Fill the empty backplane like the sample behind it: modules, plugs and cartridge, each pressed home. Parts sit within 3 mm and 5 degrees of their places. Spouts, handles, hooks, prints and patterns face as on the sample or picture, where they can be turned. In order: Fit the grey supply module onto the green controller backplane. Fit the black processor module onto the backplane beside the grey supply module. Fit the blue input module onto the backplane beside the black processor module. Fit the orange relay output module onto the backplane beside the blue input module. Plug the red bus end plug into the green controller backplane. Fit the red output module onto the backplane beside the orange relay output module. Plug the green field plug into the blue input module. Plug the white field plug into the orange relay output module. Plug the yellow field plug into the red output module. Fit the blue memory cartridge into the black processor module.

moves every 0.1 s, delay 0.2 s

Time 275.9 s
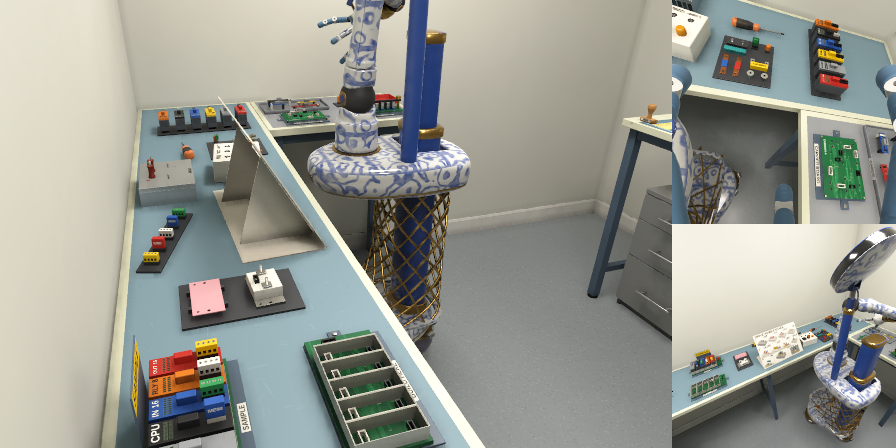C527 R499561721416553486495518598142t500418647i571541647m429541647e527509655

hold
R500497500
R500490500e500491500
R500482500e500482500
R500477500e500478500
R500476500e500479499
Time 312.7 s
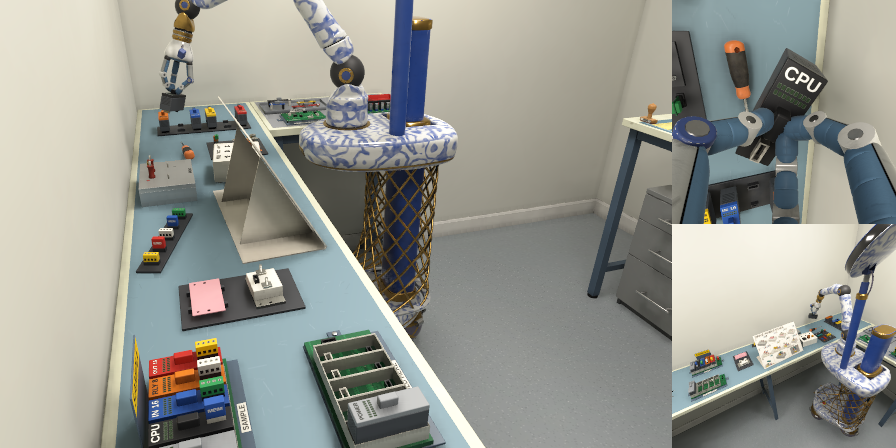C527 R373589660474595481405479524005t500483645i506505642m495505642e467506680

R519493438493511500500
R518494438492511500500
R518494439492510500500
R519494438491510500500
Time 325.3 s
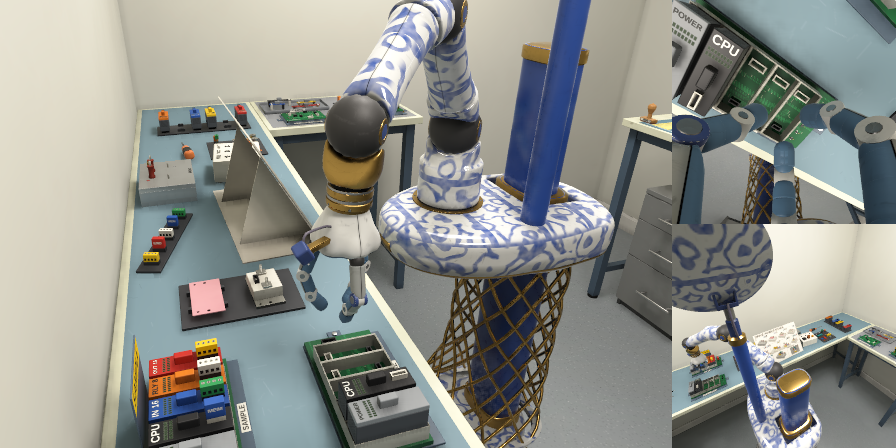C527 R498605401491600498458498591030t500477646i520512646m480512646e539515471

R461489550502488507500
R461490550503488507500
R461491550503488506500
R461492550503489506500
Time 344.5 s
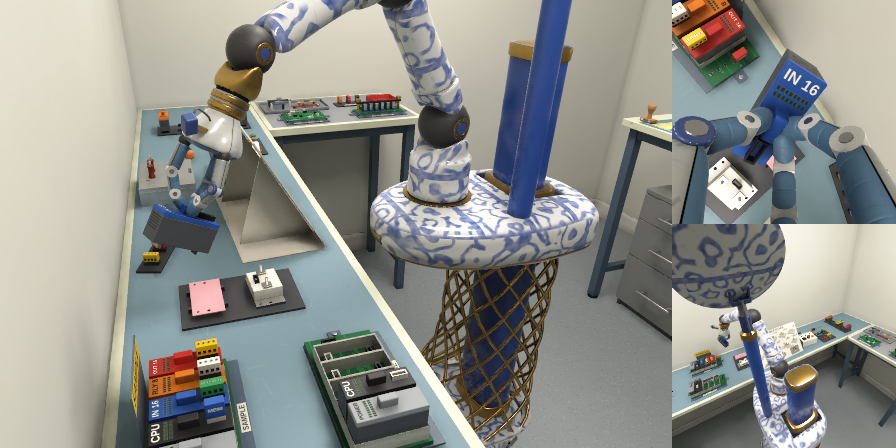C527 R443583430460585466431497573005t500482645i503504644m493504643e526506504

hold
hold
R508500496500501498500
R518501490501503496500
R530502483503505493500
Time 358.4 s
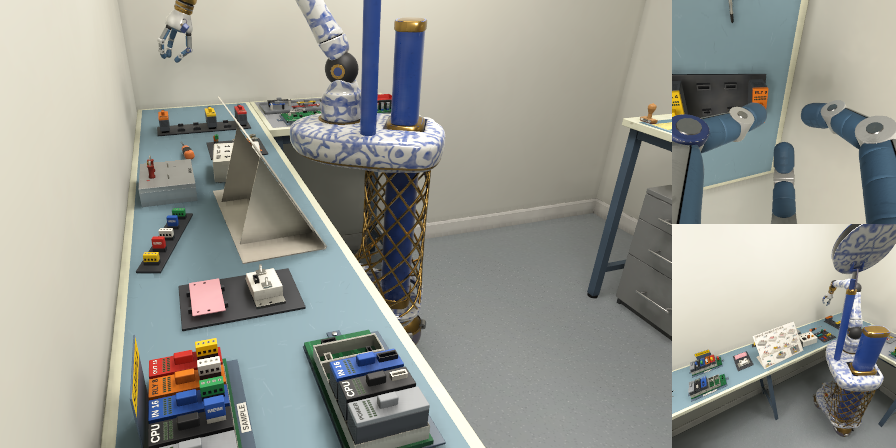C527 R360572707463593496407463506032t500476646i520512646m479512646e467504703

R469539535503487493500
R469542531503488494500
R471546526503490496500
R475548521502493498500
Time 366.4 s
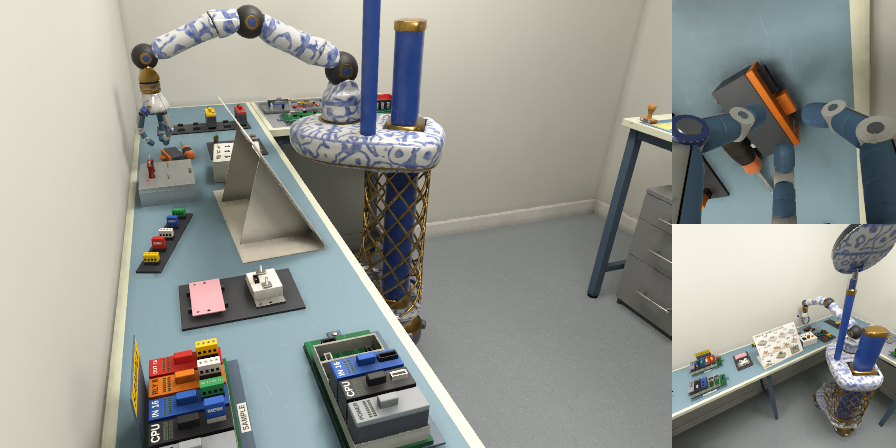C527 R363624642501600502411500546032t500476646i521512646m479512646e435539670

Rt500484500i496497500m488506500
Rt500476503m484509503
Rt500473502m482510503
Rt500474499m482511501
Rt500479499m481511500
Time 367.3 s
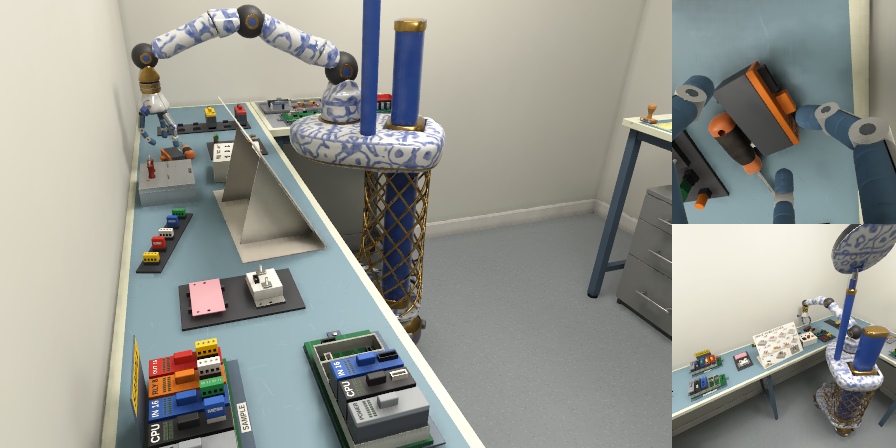C527 R363624642501600502411500546084t500432648i517509646m445532648e435539670

Rt500492499
hold
hold
R496507500499501500500
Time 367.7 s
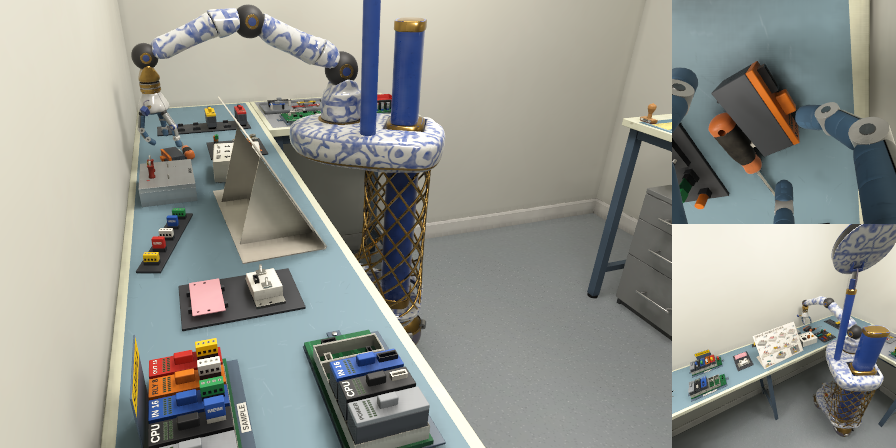C527 R363624642501600502411500546100t500421647i517509646m435538647e435539670

R493514500
R492518500499501500500
R493519499499501500500
R496519499500501500500
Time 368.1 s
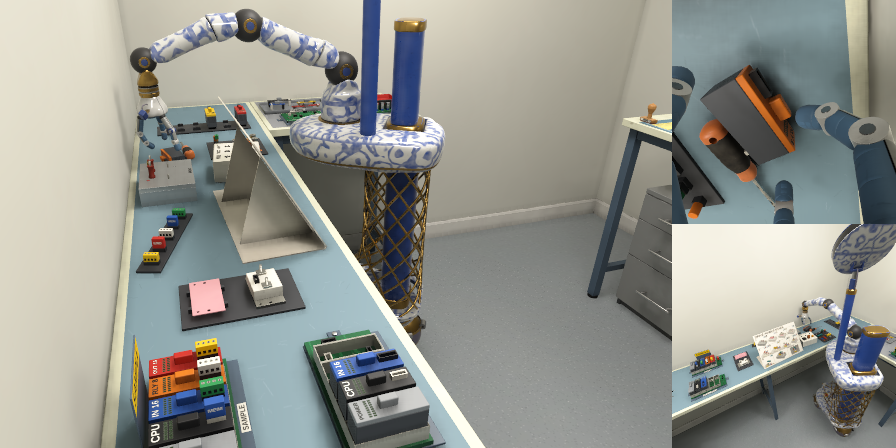C527 R361628642502600501412501547101t500420647i517509646m434538647e433542670

R499518500
R500515500
R500511500
R500506500
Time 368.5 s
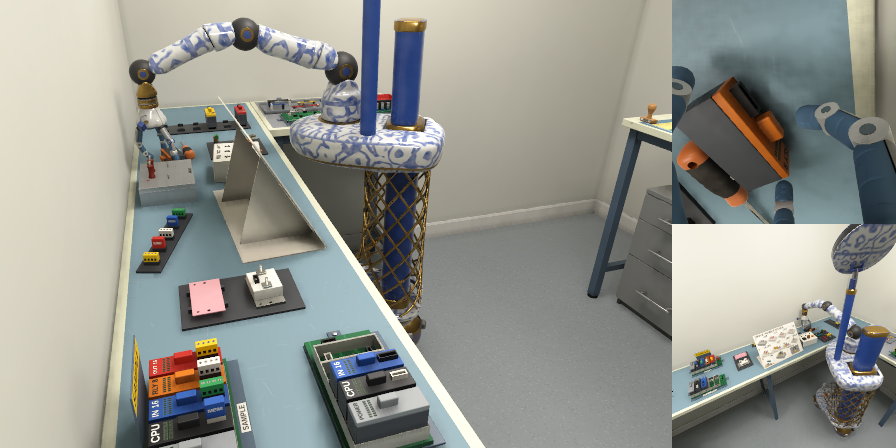C527 R359636642502600501412501548101t500420647i517509646m434538647e431548670

hold
hold
Rt500509500m505497500
Rt500513502m510494502
Rt500514501m510494501
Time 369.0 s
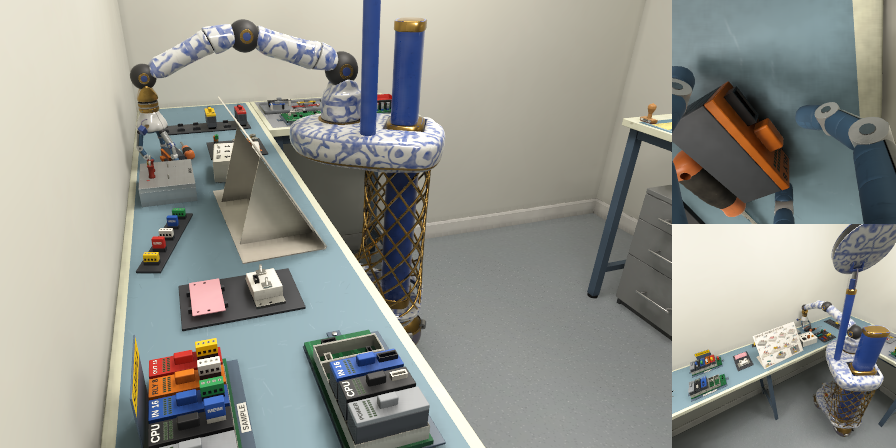C527 R359638642502600501412501548101t500420647i517509646m434538647e430549669

Rt500514500m509495500
Rt500512499m507496500
Rt500514499m509494500
Rt500516498m509492500
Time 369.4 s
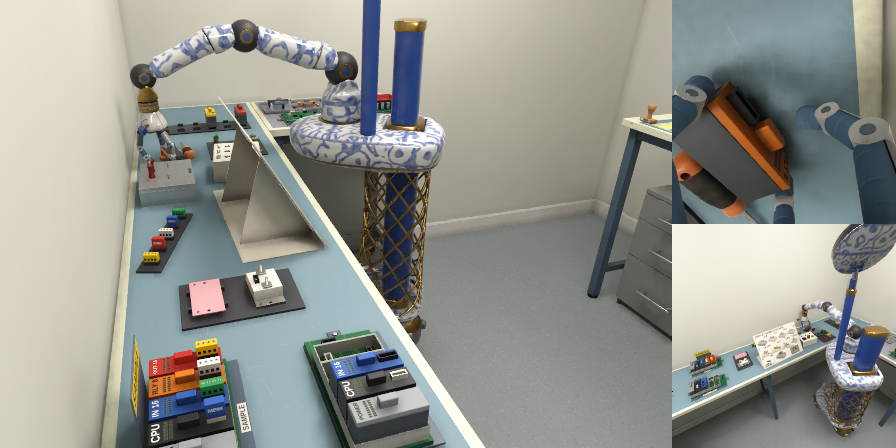C527 R359638642502600501412501548084t500436648i517509646m444534648e430549669

Rt500518497
Rt500520497
Rt500521497
Rt500519498
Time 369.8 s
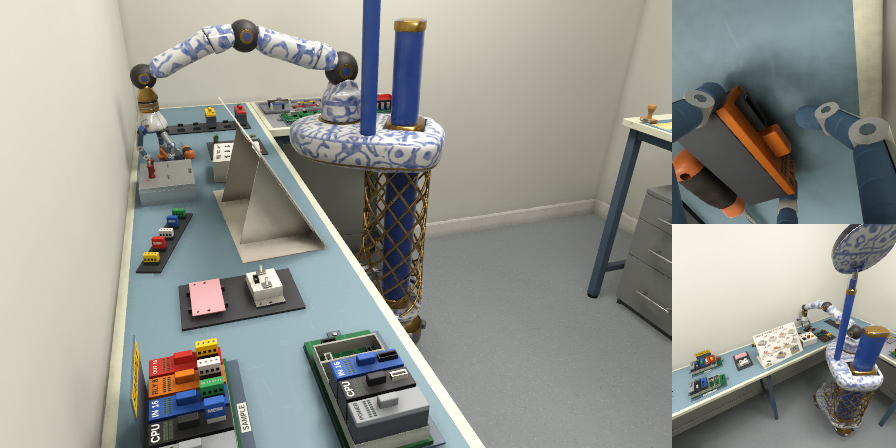C527 R359638642502600501412501548080t500444646i517509646m443539646e430549669

hold
R500498500
R500492500
R500485500
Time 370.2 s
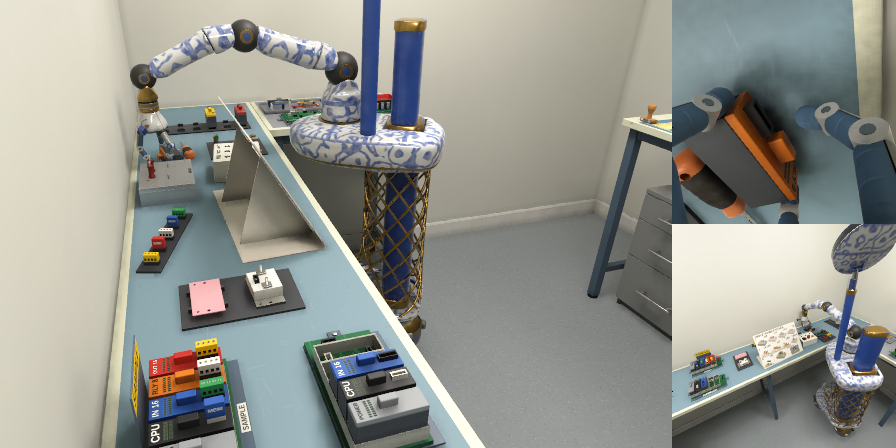C527 R359638642502600501412501548080t500450645i517509646m439542644e430549669

R500480500
R499477500
R500479500
R500483500
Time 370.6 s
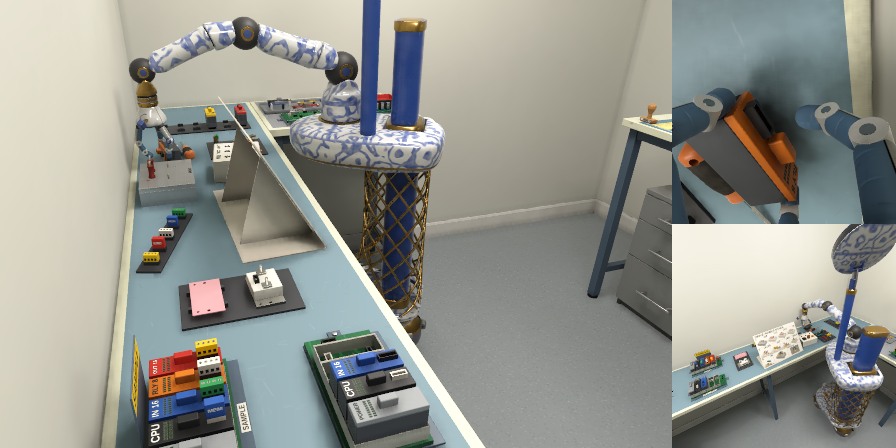C527 R359633642501600500412501548079t500451645i517509646m439543644e431547670

R500490500
hold
hold
R499497509499502503500
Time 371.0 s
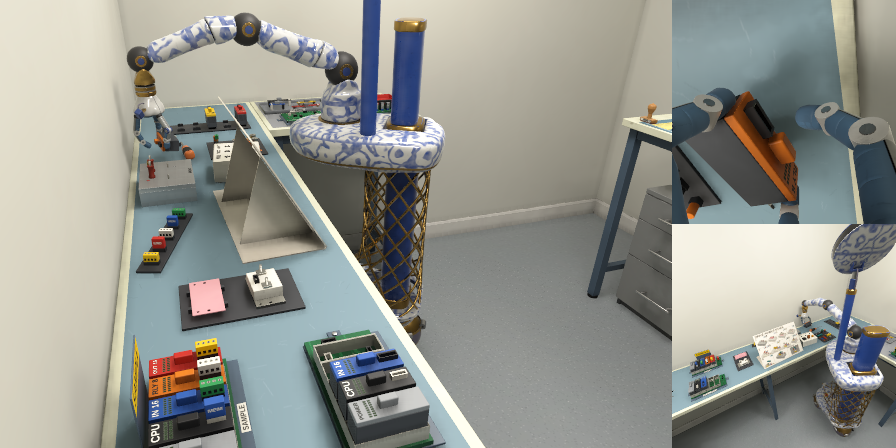C527 R359626642501600500412501548079t500451645i517509646m439543644e432545670

R498495518499503507500
R496494523498504510500
R493494524497504513500
R491494526497505515500
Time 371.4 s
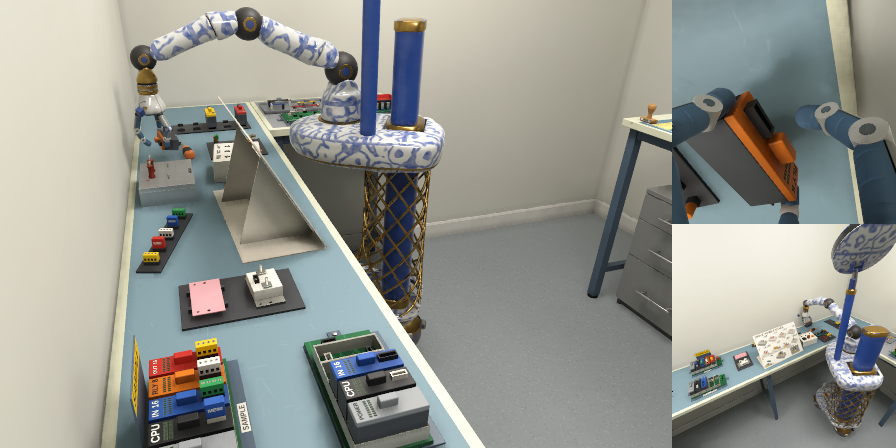C527 R358625646496600499413497550079t500451645i517509646m439543644e434539672

R489494528497505517500
R488494528497505518500
R489493527496505518500
R489492526496504518500
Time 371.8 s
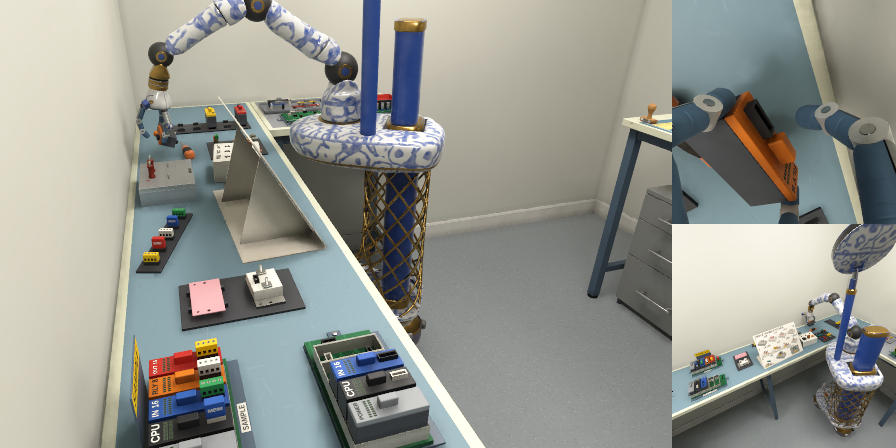C527 R354623657474596496420481557079t500451645i517509646m439543644e441527679

R490492525497503518500
R492492524497503518500
R493492524496504519500
R495493524496504518500
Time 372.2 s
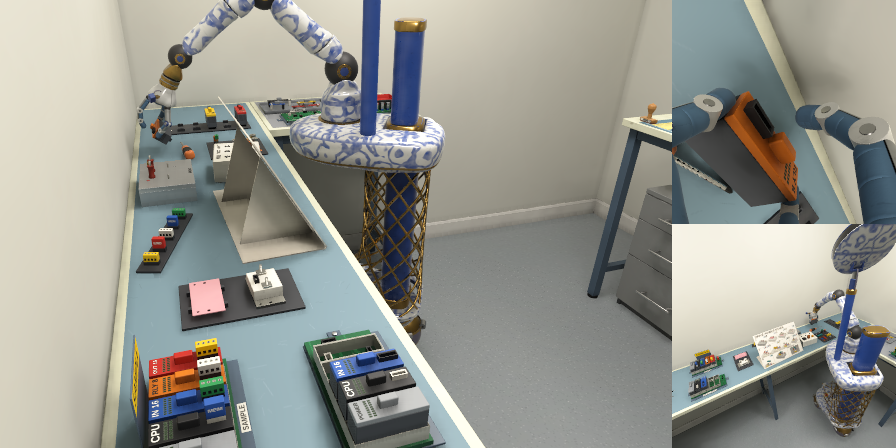C527 R348620668448585493431464563079t500451645i517509646m439543644e446519685

R497493523496503518500
R500494522496502519500e501498511
R502495522495502519500e498501510
R505497522495503518500e495505511
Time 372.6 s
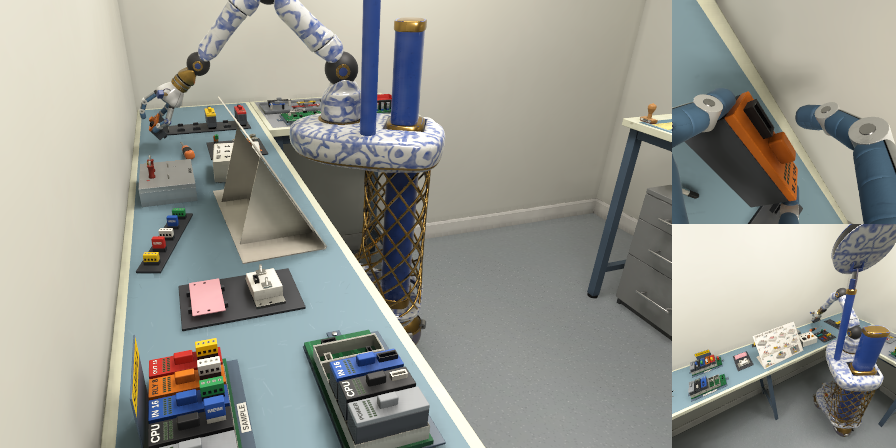C527 R345617678427567491447451569079t500451645i517509646m439543644e449516690

R507499522495503518500e491508512
R509501522495502518500
R512504521494502518500
R513507519494502517500
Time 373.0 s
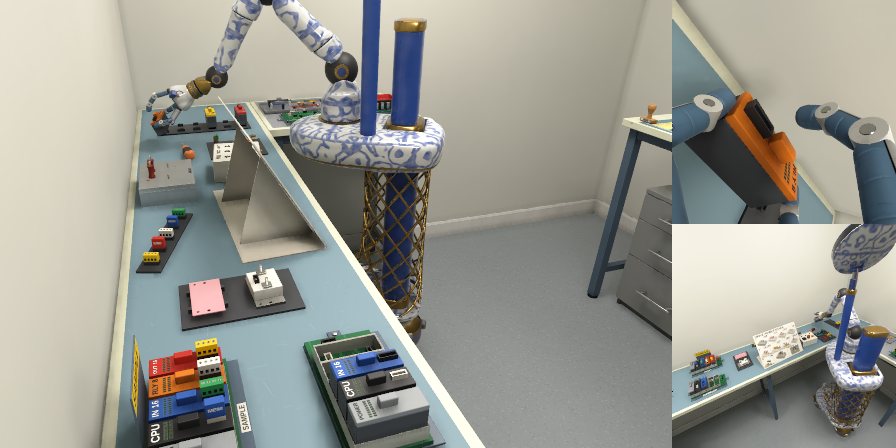C527 R347615688411544490464444575080t500451645i517509646m439542644e447518695

R512509516495502514500
R508510512497502510500
R505510507498501506500
R503506503499500503500
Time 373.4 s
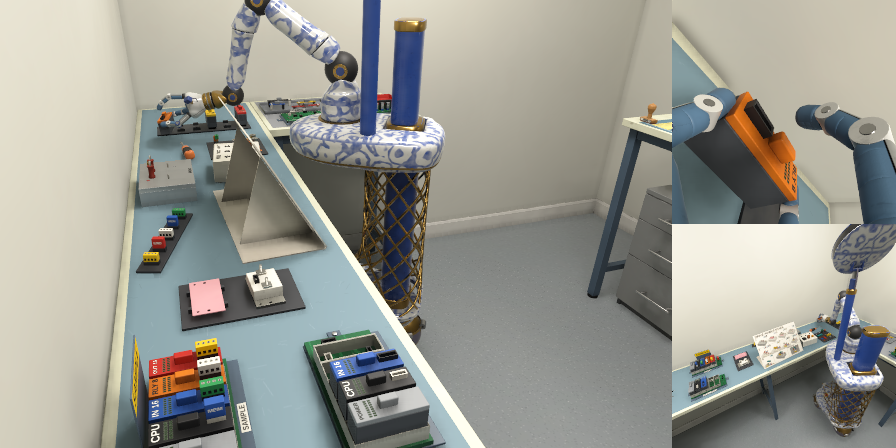C527 R352617696403520490480444580080t500451645i517509646m439542644e439527701

hold
hold
hold
hold
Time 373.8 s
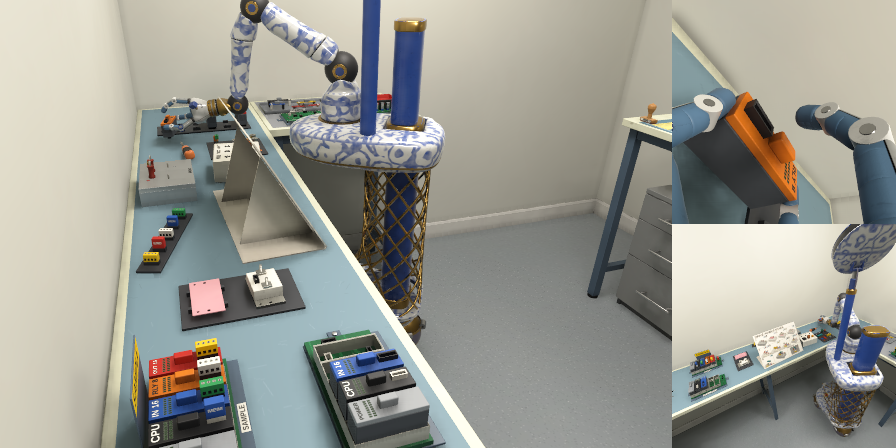C527 R354620698402515490484444582080t500451645i517509646m439542644e436531703

R500503500500501503500
R500507500500501505500
R499510501500500505500
R500509501500500504500
R500507501500500503500
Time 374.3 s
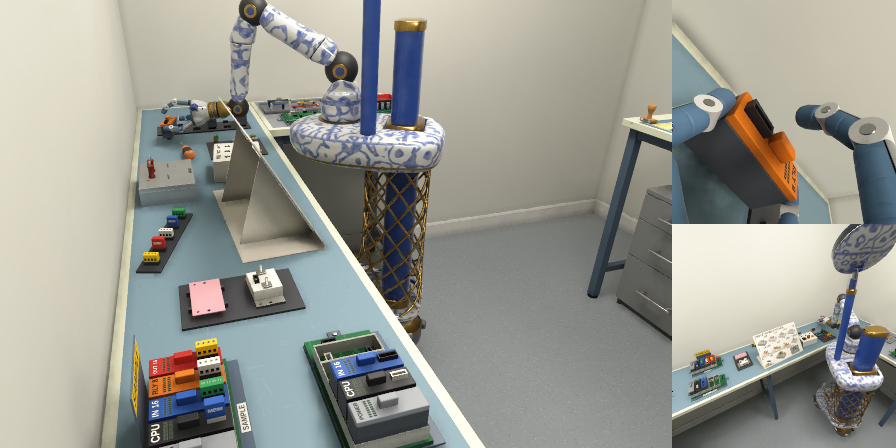C527 R354621698401511491486444582080t500451645i517509646m439542644e434535703

R500506500
R501506500
R501505500
R500502500
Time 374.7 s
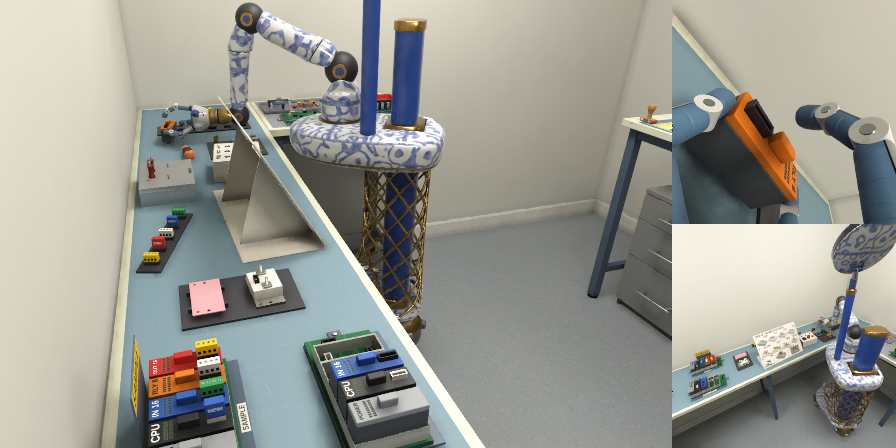C527 R353625699401507491489443582080t500451645i517509646m439542644e431540704

hold
hold
Rt500483500m496502501
Rt500477498m497501501
Rt500473496m498501501
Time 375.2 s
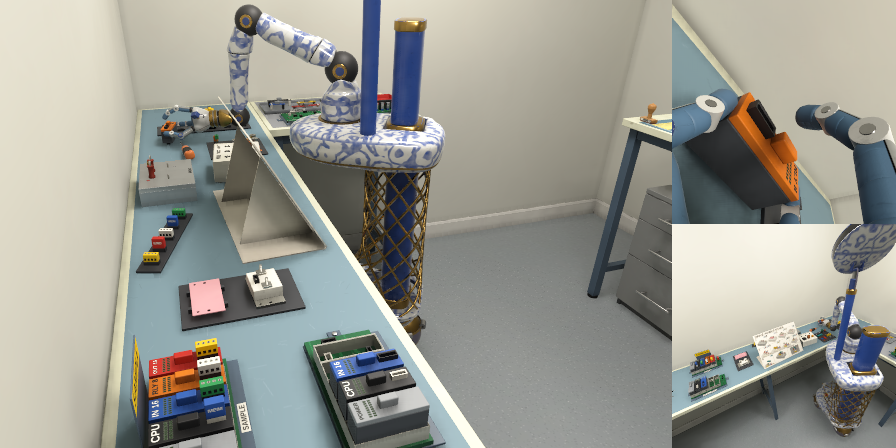C527 R354626699401506491489443582079t500452645i517509646m439544644e430541704

Rt500490499m495501500
Rt500504502m495499500
Rt500509503m494497500
Rt500507502m495498500
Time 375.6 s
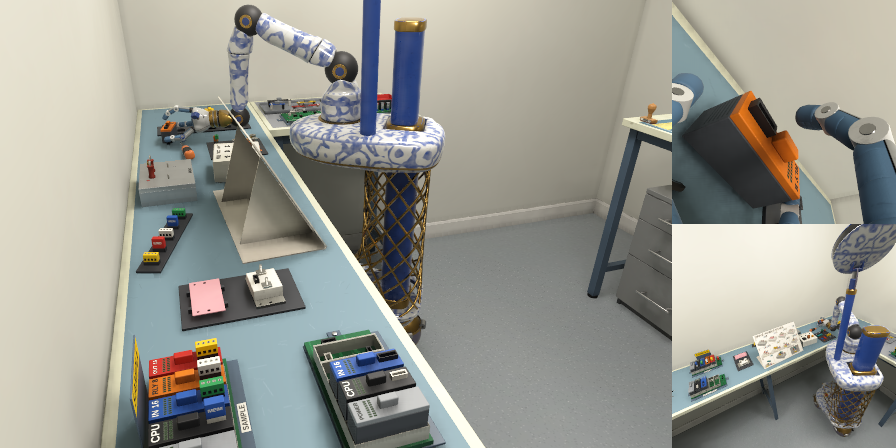C527 R354626698401507491489443582099t500427643i517509646m435545645e430541704

Rm496499500
hold
hold
R502496500
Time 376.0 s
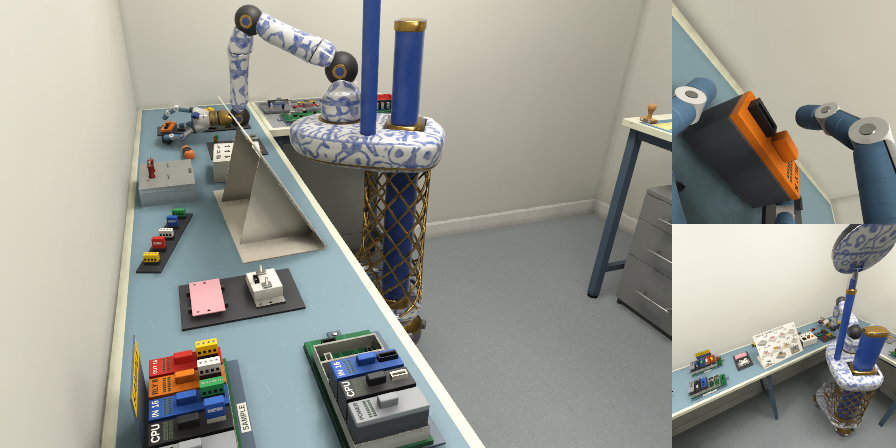C527 R354626699401507491489443582096t500436646i517509646m427543645e430541704

R504491500
R506485501
R507480501501500499500
R505476501503499496500
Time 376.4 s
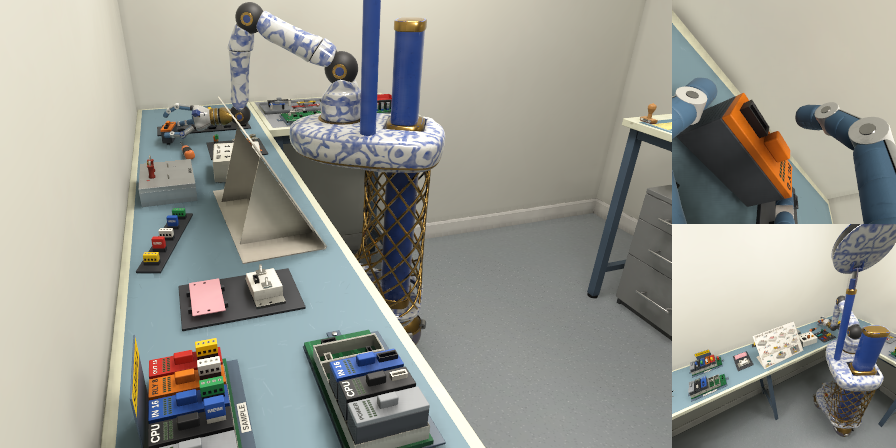C527 R355623699401507491489443582096t500436646i517509646m426543645e431539704

R502477501506499492500
R499484502511498486500
R497491502514497481500
R497494502515496479500
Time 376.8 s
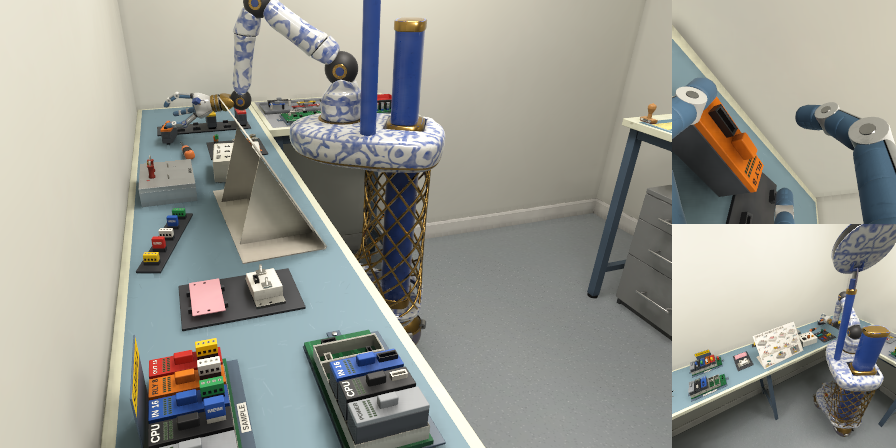C527 R356614699402516491483439577096t500436646i517509646m426543645e438528703

R497495501515495478500
R497495501515494478500
R497496501514493478500
R497498501513492478500
